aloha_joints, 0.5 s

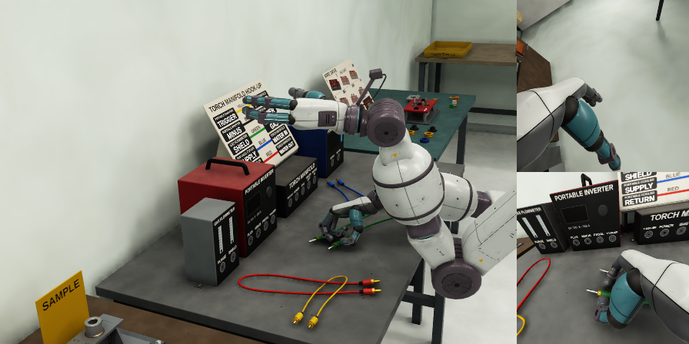R joints 28 18 -29 106 21 -58 59, 677 19 12, 9 63 -77, 98 -18 -3, 10, tips 25 36 132, 26 78 133, 9 54 91. L joints 45 -3 20 132 -2 -65 80, 693 376 547, 95 -31 10, -31 -95 -2, 119, tips 21 14 152, 30 -130 154, 6 -130 154. Torso joints 538. Base. Camera 113 1555 881, 44 -82 -36, -89 -45 -4
[0.783, -0.060, 0.357, 2.313, -0.031, -1.143, 1.392, 1.00, 0.021, 0.014, 0.152, 0.030, -0.130, 0.154, 0.006, -0.130, 0.154, 0.492, 0.311, -0.505, 1.846, 0.360, -1.015, 1.024, 0.09, 0.025, 0.036, 0.132, 0.026, 0.078, 0.133, 0.009, 0.054, 0.091, 0.538, 0.000, 0.000, 0.000]

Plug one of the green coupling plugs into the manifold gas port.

[0.783, -0.060, 0.357, 2.312, -0.031, -1.142, 1.392, 1.00, 0.021, 0.013, 0.152, 0.030, -0.130, 0.154, 0.006, -0.130, 0.154, 0.483, 0.308, -0.507, 1.826, 0.355, -0.989, 1.018, 0.12, 0.024, 0.034, 0.133, 0.026, 0.083, 0.136, 0.009, 0.054, 0.094, 0.538, 0.000, 0.000, 0.000]
